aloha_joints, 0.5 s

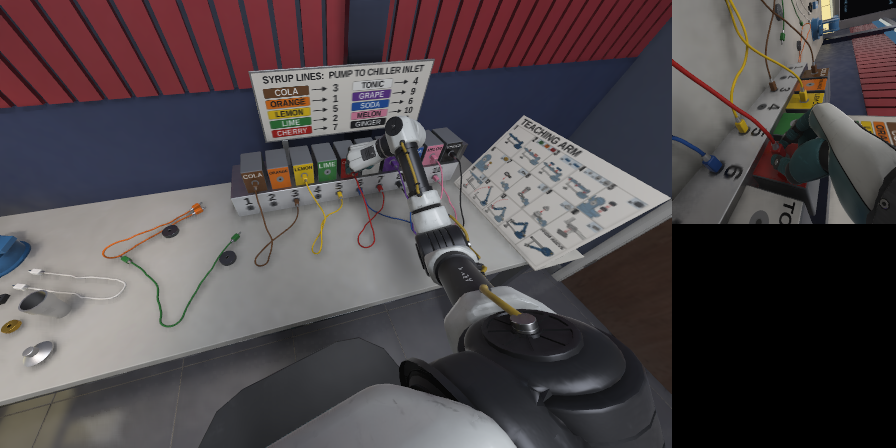R joints 42 32 80 67 -86 -96, 621 -359 136, 62 -4 -79, 7 100 0, 1, tips 17 36 124, 16 59 125, 7 45 62, -10 43 56, -22 42 51. Torso joints 353. Base. Head -25 48. Camera 77 -38 600, 58 -28 -76, -42 -91 1
[0.730, 0.564, 1.395, 1.172, -1.494, -1.670, 0.01, 0.017, 0.036, 0.124, 0.016, 0.059, 0.125, 0.007, 0.045, 0.062, -0.010, 0.043, 0.056, -0.022, 0.042, 0.051, 0.353, 0.000, 0.000, 0.000, -0.436, 0.838]

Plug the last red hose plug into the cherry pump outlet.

[0.826, 0.548, 1.238, 1.200, -1.561, -1.828, 0.00, 0.019, 0.069, 0.107, 0.023, 0.025, 0.106, 0.007, 0.045, 0.063, -0.010, 0.043, 0.056, -0.021, 0.042, 0.050, 0.353, 0.000, 0.000, 0.000, -0.436, 0.838]
